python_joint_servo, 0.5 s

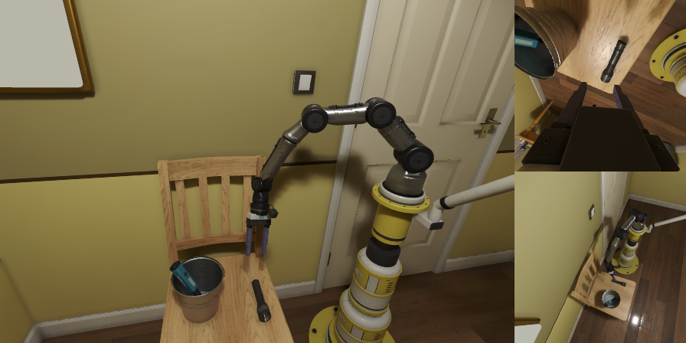R joints 18 47 43 64 49 36 14, 482 -51 655, 15 41 -90, -95 -20 -25, 51. Camera 648 648 1320, -20 -88 -44, -98 21 3
arm.servo_j([0.322, 0.815, 0.753, 1.122, 0.847, 0.622, 0.251])
arm.gripper.move(0.051)

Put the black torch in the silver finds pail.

arm.servo_j([0.380, 1.333, 0.520, 0.809, 0.767, 0.895, 0.562])
